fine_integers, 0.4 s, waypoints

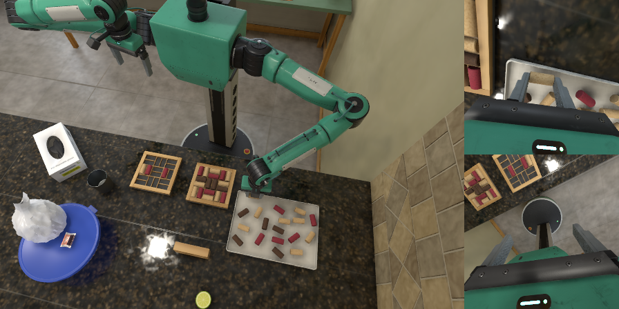R 355 -98 435, 0 0 -100, -10 -99 0, 110. L 490 403 41, 2 0 -100, -23 97 -1, 44. Base. Camera 886 453 1049, -47 -17 -87, -36 93 0
35527,-9809,43472,31361,-1644,-21,11000,49011,40342,4130,-3561,31038,-59,4409,0,0,0

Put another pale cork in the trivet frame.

35492,-9852,43480,31365,-1533,-79,11000,49372,36006,9643,-6321,30553,-58,3994,15,17,-1
